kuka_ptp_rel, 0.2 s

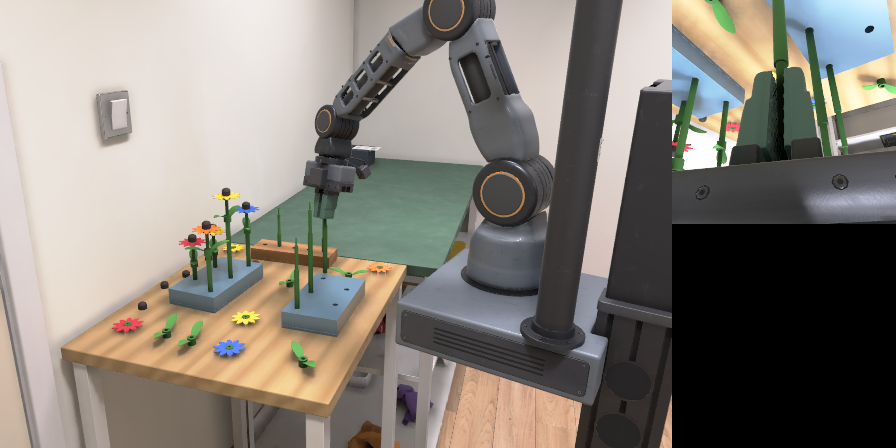R joints 6 18 118 18 46 76, 454 2 188, 2 22 -97, -100 8 0, 6. Torso joints 534. Base. Camera -198 960 544, 52 -80 -31, -84 -55 1

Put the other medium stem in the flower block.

PTP_REL {A1 -0.55, A2 0.42, A3 -0.01, A4 0.17, A5 -0.50, A6 0.33}
GRIP(0.0)
